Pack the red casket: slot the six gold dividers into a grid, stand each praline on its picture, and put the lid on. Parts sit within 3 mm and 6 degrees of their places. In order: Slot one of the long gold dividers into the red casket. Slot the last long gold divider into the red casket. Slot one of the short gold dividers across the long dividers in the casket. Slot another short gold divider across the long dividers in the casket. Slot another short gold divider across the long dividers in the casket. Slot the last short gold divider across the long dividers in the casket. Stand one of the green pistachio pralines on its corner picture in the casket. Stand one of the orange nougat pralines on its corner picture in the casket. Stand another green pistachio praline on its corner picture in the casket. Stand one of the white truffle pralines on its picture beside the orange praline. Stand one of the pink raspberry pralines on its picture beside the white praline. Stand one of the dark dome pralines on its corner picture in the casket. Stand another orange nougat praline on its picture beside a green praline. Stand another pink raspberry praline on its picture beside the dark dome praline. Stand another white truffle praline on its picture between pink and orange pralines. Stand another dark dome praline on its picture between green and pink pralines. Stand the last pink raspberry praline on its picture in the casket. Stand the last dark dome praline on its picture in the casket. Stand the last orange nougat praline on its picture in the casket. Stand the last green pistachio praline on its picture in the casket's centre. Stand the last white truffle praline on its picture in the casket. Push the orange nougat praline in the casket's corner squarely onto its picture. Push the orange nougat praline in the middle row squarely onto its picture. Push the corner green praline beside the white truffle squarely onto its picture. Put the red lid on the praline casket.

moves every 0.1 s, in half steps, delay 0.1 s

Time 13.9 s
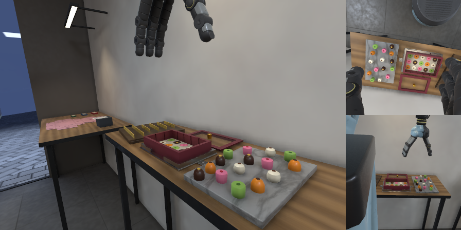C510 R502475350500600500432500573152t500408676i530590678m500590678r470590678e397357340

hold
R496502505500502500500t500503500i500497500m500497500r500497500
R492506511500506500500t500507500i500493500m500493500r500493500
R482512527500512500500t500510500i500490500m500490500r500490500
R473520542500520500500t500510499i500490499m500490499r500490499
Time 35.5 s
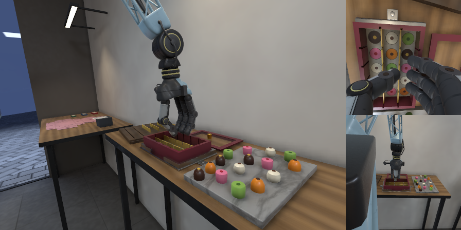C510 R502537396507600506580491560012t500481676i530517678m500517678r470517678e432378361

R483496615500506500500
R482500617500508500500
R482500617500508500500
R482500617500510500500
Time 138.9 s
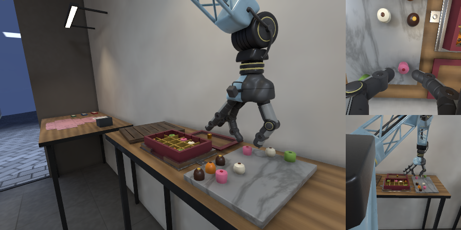C510 R552540366499600502440498580034t500470676i530622659m500527678r470624657e460409335

R499514502
R499522502
R500524500
R500522500
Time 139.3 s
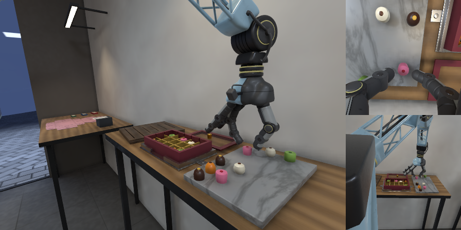C510 R552542366499600502440498580034t500470676i530622659m500527678r470624657e460410335

R500516500t500503500i500502498m500497500
R500510500t500506500m500494500
hold
Rt500506500m500494500
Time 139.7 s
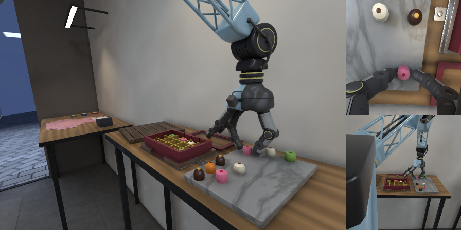C510 R552546366499600502440498580029t500472676i530622660m500525678r470624657e462412335

Rt500506500m500494500
Rt500502499m500497499
Rt500504498i500501499m500493497r500497502
Ri500497502r500494505
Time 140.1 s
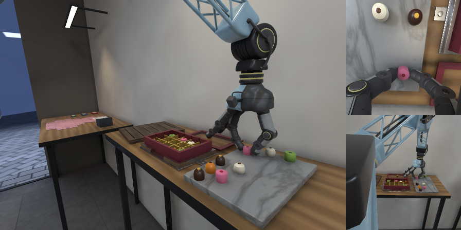C510 R552546366499600502440498580021t500477677i530621660m500521679r470624657e462412335

Rt500506498i500496503m500492497r500493506
Ri500496503m500493498r500492506
R500492500t500505499r500492506
R500476500r500493505
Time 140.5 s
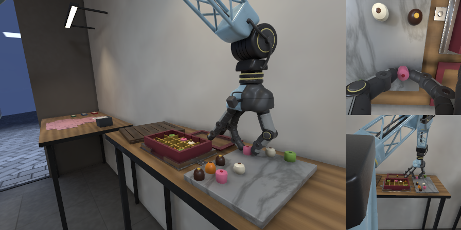C510 R552546366499600502440498580020t500477676i530613667m500520678r470617663e462412335

R486458505r500493504
R466444512m500494498
R438450523r500498501
R412472531
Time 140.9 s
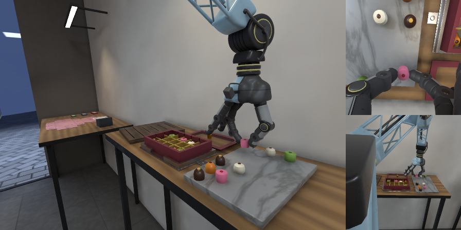C510 R550539367499600502440498580020t500477676i530611668m500520678r470608669e458407335

R394494538
R388500538
R388498538
R388500538
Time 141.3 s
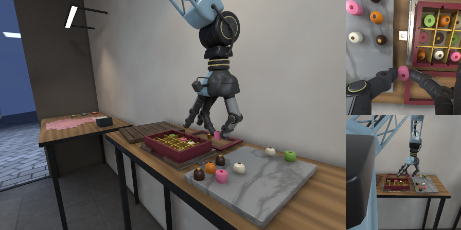C510 R530536374499600502440498580020t500477676i530611668m500520678r470608669e448393338

R390500540
R390500540
R395498536
R403500535
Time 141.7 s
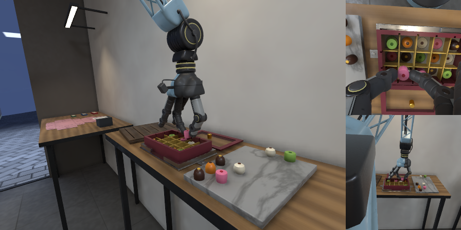C510 R508536382499600502440498580020t500477676i530611668m500520678r470608669e438382343

R417502530
R432506524
R452510517
R473514510
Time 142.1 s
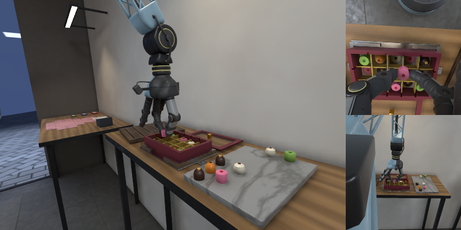C510 R490536389499600502440498580020t500477676i530611668m500520678r470608669e431376347

R486514505
hold
hold
hold
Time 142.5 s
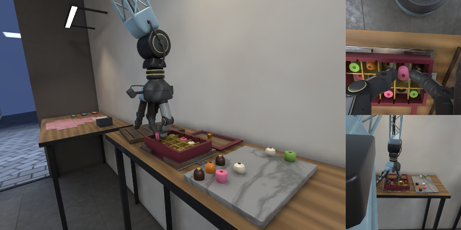C510 R486539390499600502440498580020t500477676i530611668m500520678r470608669e431376349

hold
R502506501
R502512501
R500516500
R500514500
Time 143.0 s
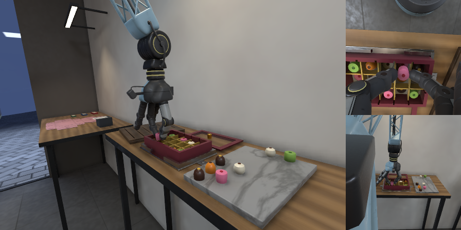C510 R486540390498600502440497580020t500477676i530611668m500520678r470608669e432377349

R500510500
R500508500t500503499m500495499r500501500
Rt500501500i500501499m500498500r500501500
Rt500499500i500501500m500501500r500499500
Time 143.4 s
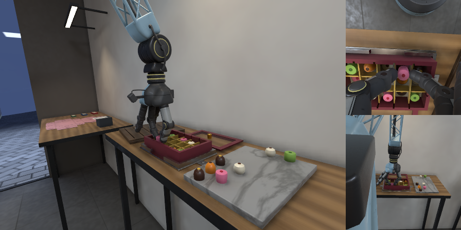C510 R486542390499600502440497580020t500477676i530611668m500520678r470609669e433378350

Rr500499500
Rt500499500
Rt500499500i500501500m500501500
Rt500497500m500503500
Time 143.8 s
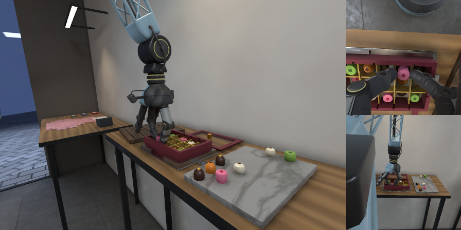C510 R486542390499600502440497580023t500476676i530611668m500522679r470608669e433378350

Rt500496499m500504499
Rt500497500i500502499m500502500r500503498
Rt500499500i500508494m500501500r500509494
Ri500511491r500511492
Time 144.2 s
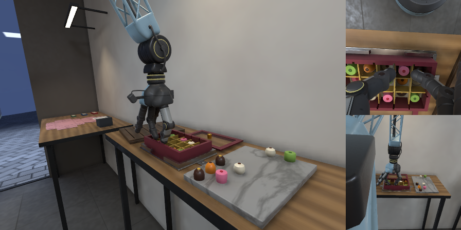C510 R486542390499600502440497580029t500473676i530611668m500525678r470609668e433378350

Ri500508493r500510493
Ri500505495r500508494
Ri500505496r500505496
Ri500505496
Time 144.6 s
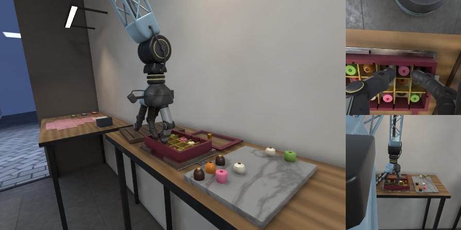C510 R486542390499600502440497580030t500473676i530618663m500525678r470622660e433378350

Ri500505496r500502499
R500492500t500498500i500505496m500502500
R501478498
R516468485500502500500
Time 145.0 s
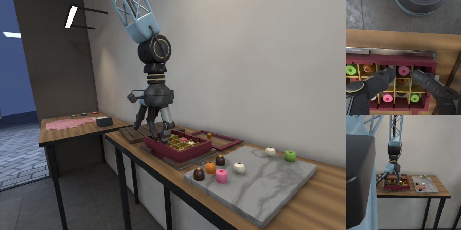C510 R486542390499600502440497580030t500472676i530622659m500526678r470625657e433378350

R542470461500506500500
R564480438500516500500
R575492427502526501500
R581496423500534500500
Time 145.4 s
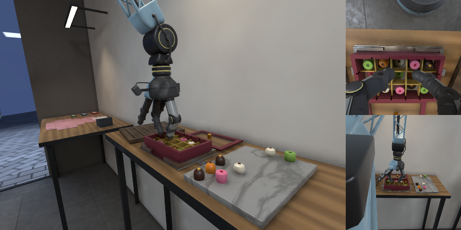C510 R493536383499600502444498583033t500471676i530625657m500527678r470624658e432377345

R581500423500540500500
R581500423500542500500
R581500423500544500500
R582500421500544500500e529530472
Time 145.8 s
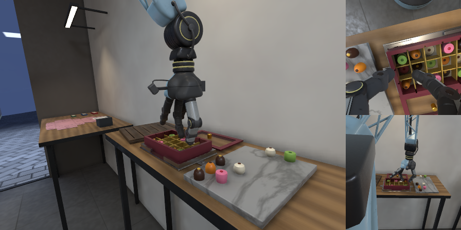C510 R510536368499600503468497595033t500471676i530625657m500527678r470624658e437381338

R581500423500544497500e529530472
R577500425500542497500
R571500433498538499500
R559506445500530500500
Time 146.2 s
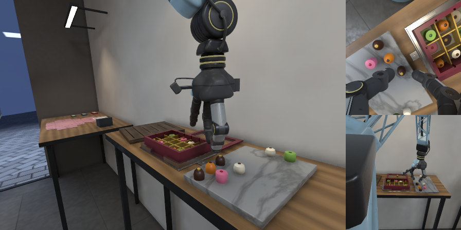C510 R526536352500600504498496600033t500471676i530625657m500527678r470624658e443388332

R545514457500520500500
R530518470500510497500
R518518483
R508512493
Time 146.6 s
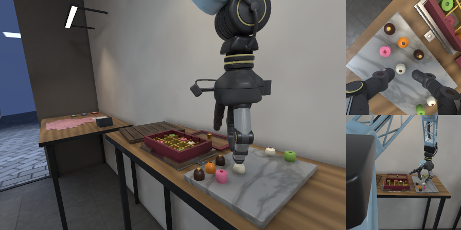C510 R536538342500600504514496599033t500471676i530625657m500527678r470624658e448394330

R502506497
hold
hold
hold
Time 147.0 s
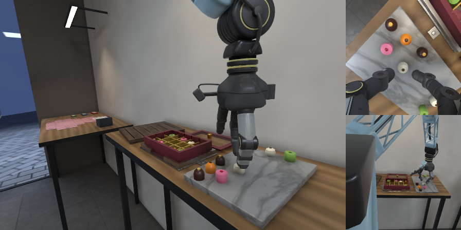C510 R537540341501600504514496599033t500471676i530625657m500527678r470624658e449395329

R500506500
R500514500
R500522500
R500522500
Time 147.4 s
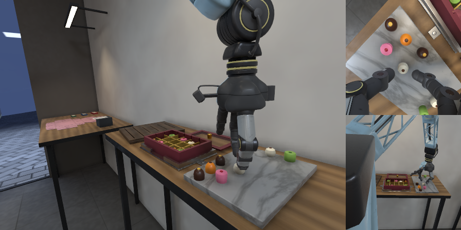C510 R537541341501600504514496599033t500471676i530625657m500527678r470624658e450396329

R499520502
R499514502t500503500m500497500
R500510500t500506500m500494500
R500506500
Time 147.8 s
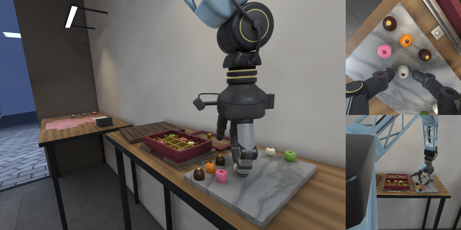C510 R537545341501600503514496599032t500471676i530625657m500527678r470624658e451398329

Rt500506500m500494500
Rt500506500m500494500
Rt500501500m500498500
Rt500503499i500498501m500495498r500499500
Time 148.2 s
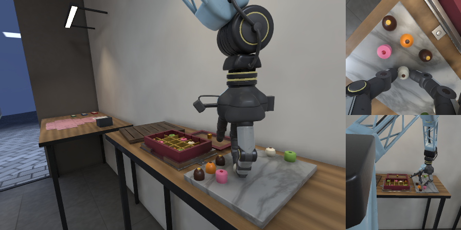C510 R537546341501600503514496599021t500477676i530625657m500521679r470624658e452398329

Rt500504498i500494505m500493497r500496503
Rt500506498i500493506m500492497r500494505
Ri500492506r500496503
R500490500i500492506
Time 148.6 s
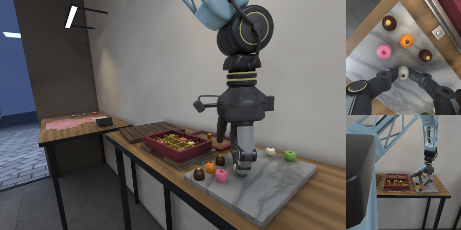C510 R537546341501600503514496599019t500478676i530620661m500520678r470616664e452398329

R500474500i500492506r500501499
R490456510500498500500i500493505
R470446527500494500500t500504499m500494498
R445452549500486500500i500498501
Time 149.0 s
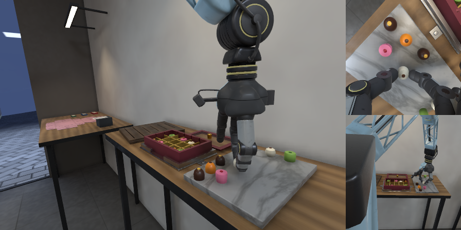C510 R536542342501600504514496599018t500478676i530611668m500520678r470611668e449396330

R425474566499476502500
R415494576499466502500
R413502582500460503500
R411500581502458501500
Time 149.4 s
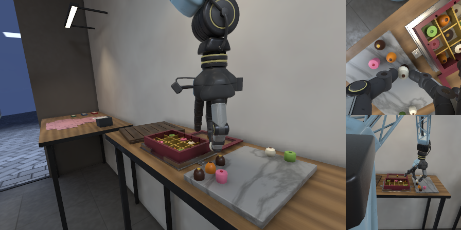C510 R523536354500600503498497600019t500478676i530608669m500520678r470611668e441386334

R411498581502458501500
R414500578500458500500
R420498573499460502500
R430502563500466503500
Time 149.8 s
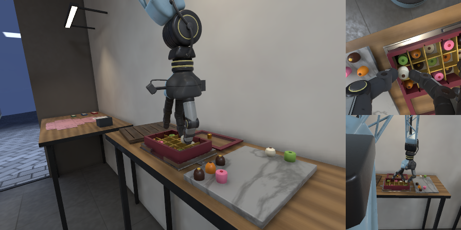C510 R505536370500600503469497595019t500478676i530608669m500520678r470611668e435379339

R444506551502478501500
R462512534502488501500
R476514522
R489512512
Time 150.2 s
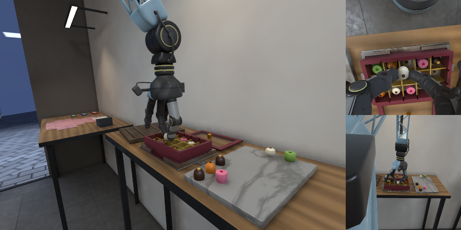C510 R493537381499600503452497588019t500478676i530608669m500520678r470611668e432377344

hold
hold
hold
R500506500
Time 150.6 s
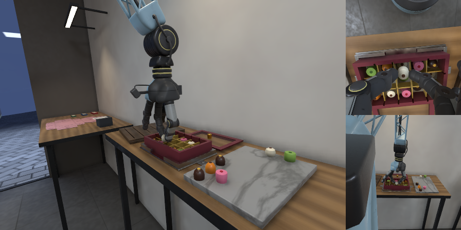C510 R492538383498600503452496588019t500478676i530608669m500520678r470611668e432377344

R500512500
R500516500
R500516500
R500512500
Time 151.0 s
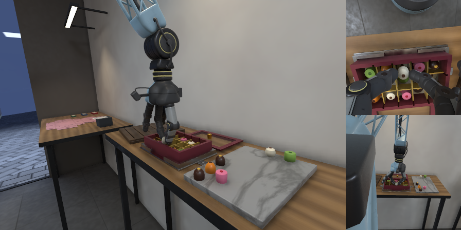C510 R492541383498600503452496588019t500478676i530608669m500520678r470611668e434378345

R500506500t500503499m500496499r500504497
R500502500t500501500m500498500r500501499
Rt500499500m500501500r500501500
hold
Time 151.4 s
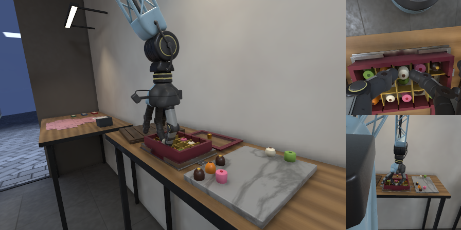C510 R492542383498600503452496588020t500478676i530608669m500521679r470610669e435379345

Rt500499500
Rt500499500m500501500r500500501
Rt500497500m500503500r500497502
Rt500496500m500503500r500498501
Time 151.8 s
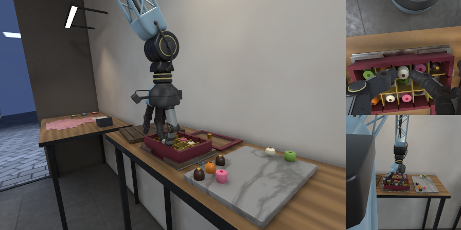C510 R492542383498600503452496588022t500476677i530608669m500522679r470612668e435379345

Rt500497500i500507496r500506496
Rt500499499i500511492r500512491
Ri500511491r500511492
Ri500505496r500505496
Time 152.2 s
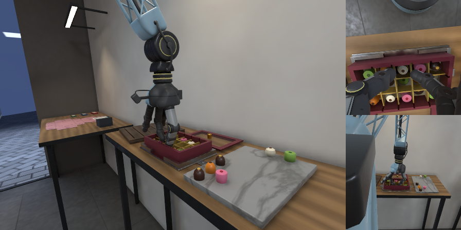C510 R492542383498600503452496588028t500473676i530616664m500524679r470613667e435379345

Ri500506495m500500499r500510491
Ri500505496
Ri500505496r500510492
Ri500505496
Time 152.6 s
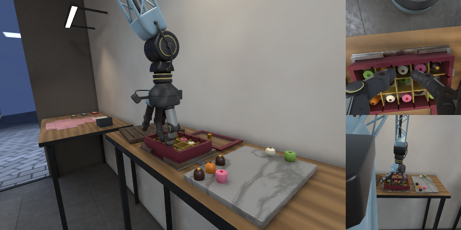C510 R492542383498600503452496588027t500474676i530620661m500524678r470618663e435379345

R500498500i500504496
R500492500r500505496
R501484498t500497500m500503500
R502476497r500502498
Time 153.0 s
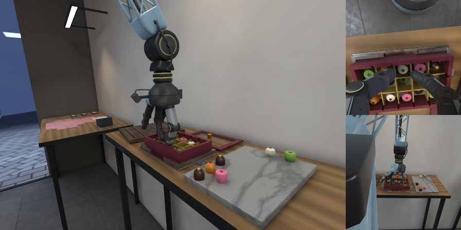C510 R492541383498600503452496588028t500473676i530624658m500524678r470624658e434379345

R512476491500502500500
R524478481500510500500
R536486472500526500500
R544494465500544500500
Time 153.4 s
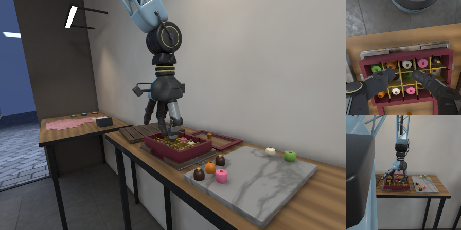C510 R495537380499600503456496590033t500471676i530624657m500527678r470625657e432377343

R545500464498562499500
R548500463498578499500
R547500465497590500500
R547500465497594500500
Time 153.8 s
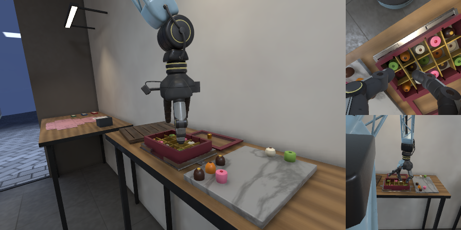C510 R505536373500600503502497600033t500471676i530624657m500527678r470625657e434378345

R548500463498594499500
R546498462498594499500
R545498464498594499500
R544500465499594502500
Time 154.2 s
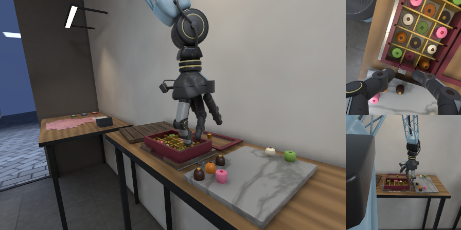C510 R514536365501600502564498577033t500471676i530624657m500527678r470625657e436380350

R541500469499594502500
R538500469499594502500
R535500474498584499500
R531504476498572499500
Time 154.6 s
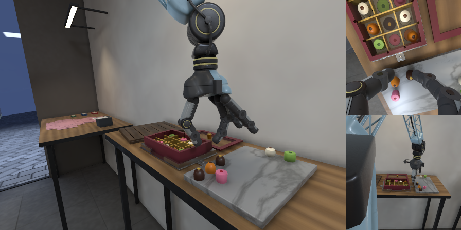C510 R522536358500600501598499521033t500471676i530624657m500527678r470625657e440384357

R526506479498554499500
R522512484500534500500
R516514489500516500500
R512512491
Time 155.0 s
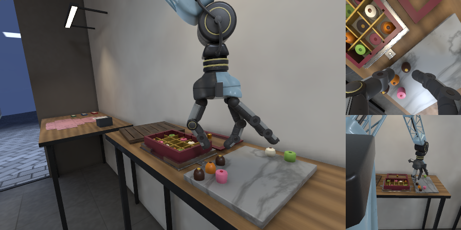C510 R528538354501600500599499487033t500471676i530624657m500527678r470625657e443388361

R505510494
R502510497
hold
hold
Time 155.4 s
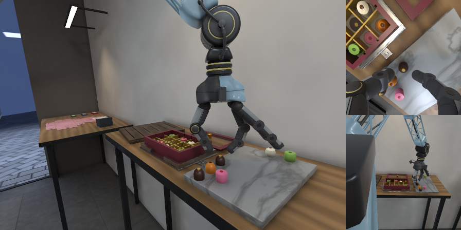C510 R529540353501600500599499486033t500471676i530624657m500527678r470625657e445390361

hold
R500506500
R500514500
R500524500
R500528500
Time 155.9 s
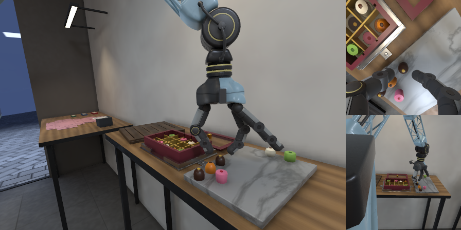C510 R529541353501600500599499486033t500471676i530624657m500527678r470625657e446391361

R500524500
R500518500t500502500m500499500
R500508500t500505500m500496500
R500504500
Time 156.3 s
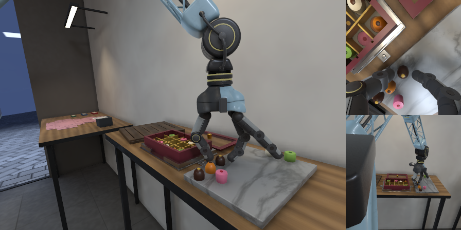C510 R529546353501600500599499486033t500471676i530624657m500527678r470625657e448394361

Rt500505500m500496500
Rt500505500m500496500
Rt500505500m500496500
Rt500505500m500496500
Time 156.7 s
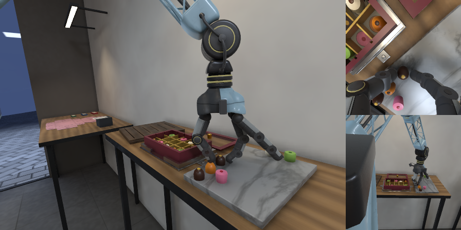C510 R529547353501600500599499486023t500476676i530624657m500523678r470625657e448394361

Rt500501500m500499500
Rt500503499i500496504m500494498r500495504
Ri500493506r500493506
R500492500t500504499i500493506m500493498r500493506
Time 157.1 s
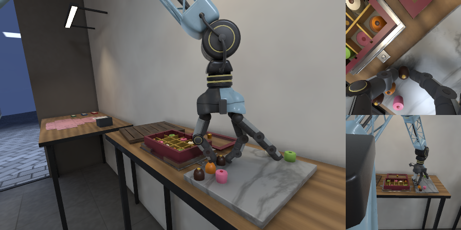C510 R529547353501600500599499486019t500478676i530623658m500521678r470622659e448394361

R500478500i500493506r500492506
R493458510500502500500i500493505m500495499r500492506
R484440525500504500500i500495504
R470446550500512500500i500498501r500494504
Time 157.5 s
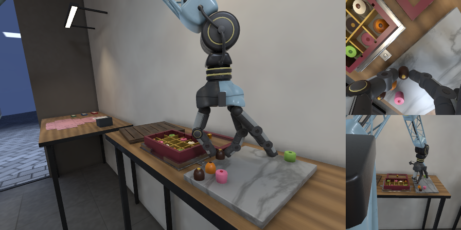C510 R528541354501600500599499485018t500479676i530614666m500521678r470613666e446391361

R458468576500524500500i500498501r500497502
R447492593499534502500i500499500r500498501
R444502601499540502500t500503499i500497502
R445500599499542502500
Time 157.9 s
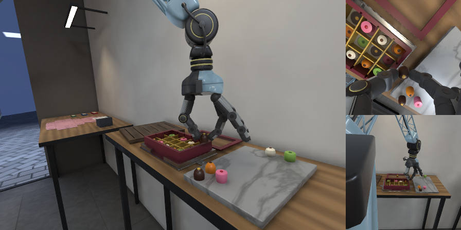C510 R520536370501600500595499467018t500479676i530611667m500521678r470609669e437385370

R444500598500544500500
R447500593500542500500
R451500585500540500500
R459502574500534503500
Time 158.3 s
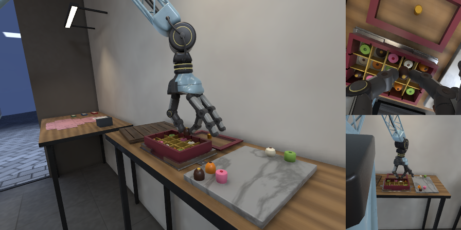C510 R509536389501600499580499440018t500479676i530610669m500521678r470609669e429382384

R467508560500524503500
R477512540500512500500
R488514523
R492512511
